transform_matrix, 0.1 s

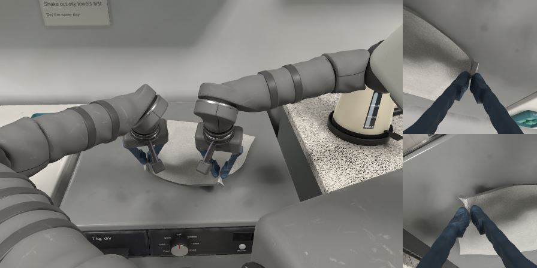R 553 -45 916, 26 -18 -95, 57 82 0, 4. L 676 108 916, 48 -9 -87, 17 99 0, 2. Camera -50 261 1497, 76 -32 -57, -39 -92 0
right matrix: -0.780 0.568 0.263 0.553 0.539 0.823 -0.179 -0.045 -0.319 0.002 -0.948 0.916; gripper: 0.004
left matrix: -0.860 0.169 0.480 0.676 0.145 0.986 -0.087 0.108 -0.488 -0.005 -0.873 0.916; gripper: 0.002

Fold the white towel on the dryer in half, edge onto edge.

right matrix: -0.848 0.463 0.257 0.518 0.441 0.886 -0.144 -0.042 -0.294 -0.008 -0.956 0.959; gripper: 0.006
left matrix: -0.885 0.039 0.464 0.620 0.033 0.999 -0.021 0.126 -0.464 -0.004 -0.886 0.959; gripper: 0.005
